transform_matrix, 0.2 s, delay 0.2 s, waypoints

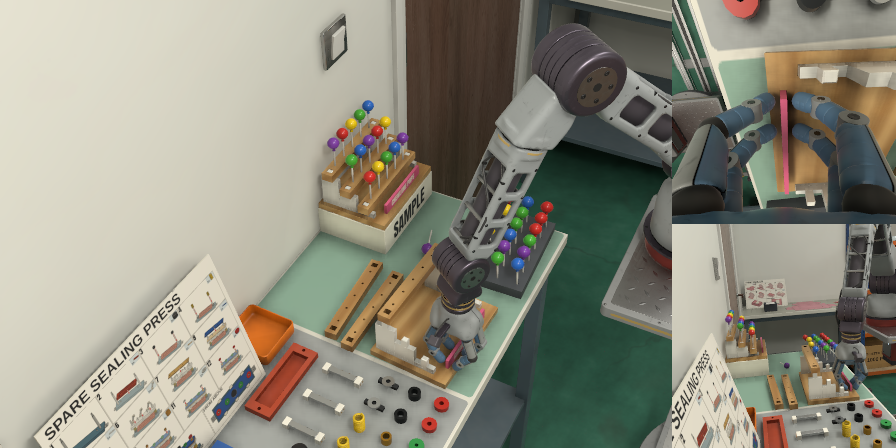R 573 378 30, 3 -2 -100, 100 -6 3, 16, tips 19 -16 147, 18 16 147, -18 16 146, -18 -16 146. Base. Camera 158 1352 1350, 41 -61 -68, -86 -51 -7
matrix: 0.058 0.998 0.033 0.573 0.998 -0.057 -0.018 0.378 -0.016 0.034 -0.999 0.030; gripper: 0.016; thumb: 0.019 -0.016 0.147; index: 0.018 0.016 0.147; middle: -0.018 0.016 0.146; ring: -0.018 -0.016 0.146
base: 0.000 0.000 0.000

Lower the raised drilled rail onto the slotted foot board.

matrix: 0.058 0.998 0.033 0.575 0.998 -0.057 -0.018 0.377 -0.016 0.034 -0.999 0.058; gripper: 0.027; thumb: 0.019 -0.023 0.147; index: 0.018 0.023 0.147; middle: -0.018 0.023 0.146; ring: -0.018 -0.023 0.146
